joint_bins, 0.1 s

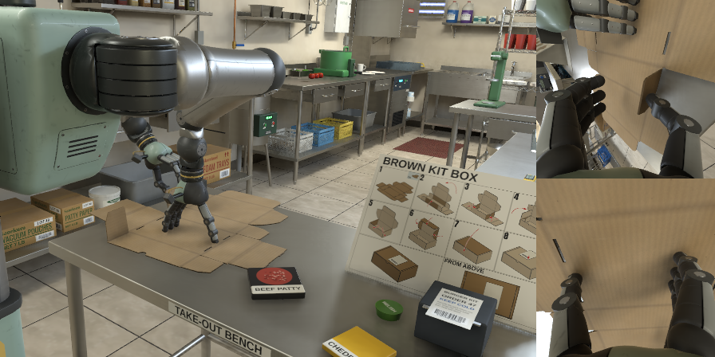R joints 91 7 -118 87 -61 2 82, 499 -9 17, 1 1 -100, 3 100 1, 126, tips 0 -75 145, 23 74 147, 0 74 147, -23 74 147. L joints 84 39 -109 71 -37 40 43, 619 137 88, -3 -72 -69, 2 69 -72, 59, tips 0 39 145, 23 -37 146, 0 -38 147, -23 -38 147. Torso joints 756. Base. Camera -472 -739 546, 85 44 -30, 47 -88 5

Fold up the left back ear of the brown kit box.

128 128 128 128 128 128 128 235 128 128 128 128 128 128 128 128 128 128 128 128 133 120 123 131 127 118 136 119 128 128 128 128 128 128 128 128 128 128 128 128 128 128 128 128
